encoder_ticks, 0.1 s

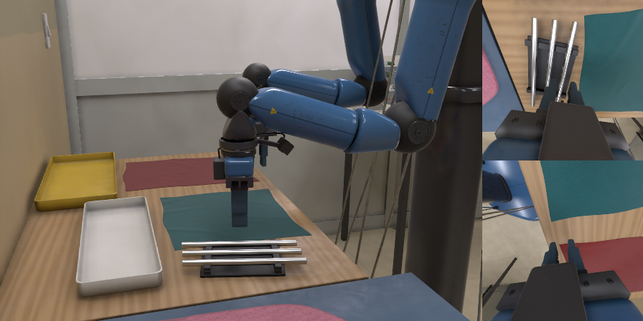R joints 2 -21 125 0 -104 -91, 299 -222 67, 0 0 -100, 100 -2 0, 22. L joints -9 3 104 0 -108 -4, 447 158 78, 0 0 -100, -23 -97 0, 26. Torso joints 736. Base. Camera 658 983 434, -24 -93 -28, -97 26 -1
2066,1804,3475,2048,865,1018,22,1946,2086,3234,2047,822,2002,26,736,0,0,2048

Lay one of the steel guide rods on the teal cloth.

2066,1804,3474,2048,865,1018,22,1944,2079,3205,2047,861,2003,26,736,0,0,2048
